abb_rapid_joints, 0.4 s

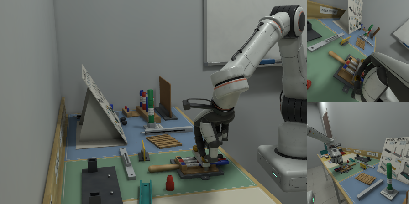R joints -49 21 94 -62 111 102, 463 289 43, 0 1 -100, 12 -99 -1, 8, tips 23 45 154, 26 85 157, 9 63 98, -14 59 88, -30 57 80. Torso joints 340. Base. Camera 683 1458 483, -5 -98 -21, -100 6 -3
MoveAbsJ [-48.6,21.5,93.8,-62.2,110.6,101.7], vmax, fine, tool0;
g_MoveTo 7.9;
Set_thumb [23.0,44.7,154.0];
Set_index [26.1,85.2,156.7];
Set_middle [9.4,62.6,98.4];
Set_ring [-14.0,58.6,88.0];
Set_little [-30.5,57.4,79.5];
Set_torso [340.2];
Set_base [0.0,0.0,0.0];

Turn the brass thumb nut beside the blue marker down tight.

MoveAbsJ [-48.6,21.6,93.6,-62.2,110.7,101.6], vmax, fine, tool0;
g_MoveTo 15.1;
Set_thumb [22.3,40.1,154.1];
Set_index [28.3,89.8,156.8];
Set_middle [9.4,62.7,97.9];
Set_ring [-14.1,58.5,88.0];
Set_little [-30.6,57.4,79.8];
Set_base [0.0,-0.1,0.0];
